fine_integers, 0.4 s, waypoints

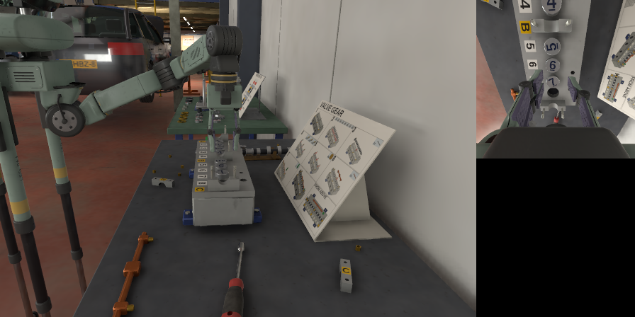R 719 -276 190, 0 0 -100, 100 0 0, 45. Base. Camera 681 -1053 418, 9 94 -33, 100 -9 2
71877,-27577,19006,22185,22175,-7,4452,0,0,0

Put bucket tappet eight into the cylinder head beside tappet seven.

75110,-11777,20693,22185,22175,-7,4753,12,-13,0
